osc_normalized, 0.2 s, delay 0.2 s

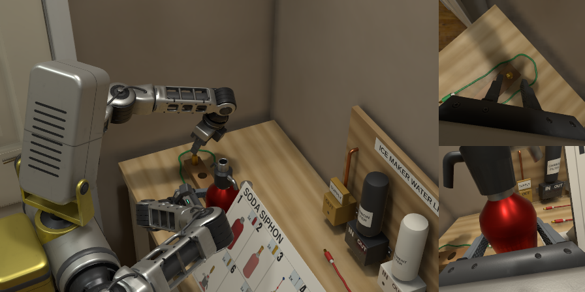R 477 128 127, 97 -6 -24, -6 -100 0, 92. L 540 400 102, -21 35 -91, 87 50 0, 38. Base. Camera -150 -1076 1450, 35 69 -64, 89 -46 -1

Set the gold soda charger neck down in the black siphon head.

[0.000, 0.000, 0.000, 0.000, 0.000, 0.000, -0.48, -0.019, 0.021, -0.094, 0.000, 0.000, 0.000, 0.32, 0.000, 0.000, 0.000]
